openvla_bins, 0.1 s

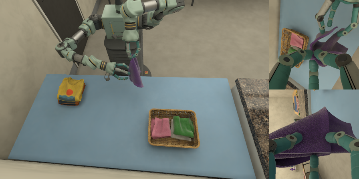R -46 -109 968, 95 28 16, -15 -6 99, 50, tips 0 -33 146, 28 16 147, -29 17 147. L -20 -198 846, 2 84 54, -63 -40 66, 4, tips 0 8 146, 7 -6 147, -11 -7 145. Base. Camera 1835, -7 -49 -87

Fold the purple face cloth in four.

128 128 128 128 128 128 90 128 128 128 128 128 128 128 128 128 128 128 128 128 128 128 69 128 128 128 128 128 128 128 128 128 128 128 128
